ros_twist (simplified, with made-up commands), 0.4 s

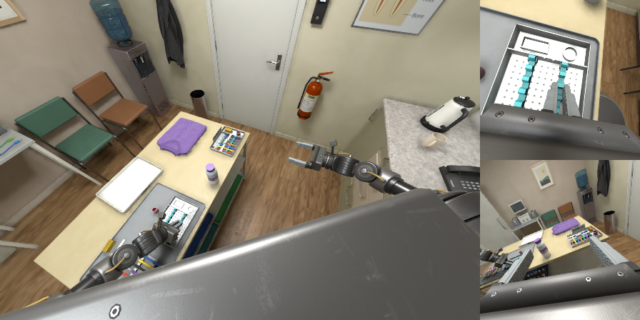R 478 -378 298, 69 71 -16, 70 -70 -15, 110. L 384 232 26, 46 -37 -81, -63 -78 0, 11. Base. Camera 119 -19 881, 54 -15 -83, -26 -96 0

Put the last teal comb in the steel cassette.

right_twist: {linear: {x: 0.000, y: 0.000, z: 0.000}, angular: {x: 0.00, y: 0.00, z: 0.00}}
right_gripper: {position: 0.110}
left_twist: {linear: {x: 0.000, y: 0.000, z: 0.000}, angular: {x: 0.00, y: 0.01, z: 0.00}}
left_gripper: {position: 0.026}
cmd_vel: {linear: {x: 0.000, y: 0.000}, angular: {z: 0.000}}
